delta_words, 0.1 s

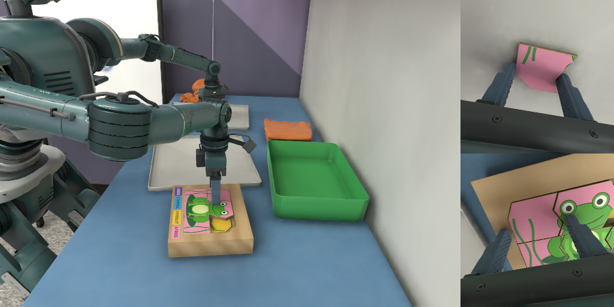R -27 444 739, 1 100 1, 10 1 -99, 74. L -71 478 1468, 0 100 0, -86 0 -51, 56. Base. Camera 498, 1 42 91, 100 -3 0

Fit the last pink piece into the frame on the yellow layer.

R right 0 tipaway 0 open 6 L down 1 tipaway 0 close 8 B500500500
